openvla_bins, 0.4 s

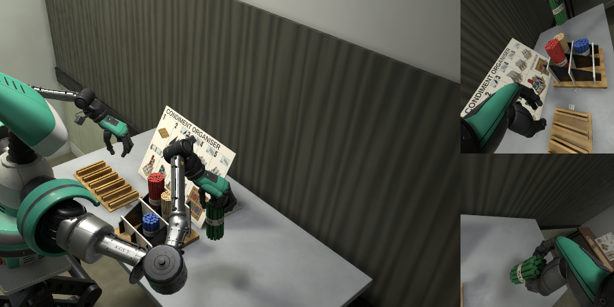R -41 154 1419, -3 82 58, 99 8 -7, 46, tips 15 13 125, 24 73 125, 6 75 125, -10 43 55, -22 42 51. L -402 -5 1735, -4 83 56, -99 -11 10, 26, tips 15 -27 124, 24 -67 125, 6 -67 125, -10 -40 66, -22 -39 60. Base. Camera 1194, 4 -82 -56

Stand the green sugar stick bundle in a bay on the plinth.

82 96 138 127 129 129 84 128 128 128 128 128 128 128 128 128 128 128 128 128 128 128 128 128 128 128 128 128 68 128 128 128 128 128 128 128 128 128 128 128 128 128 128 128 128 128 128
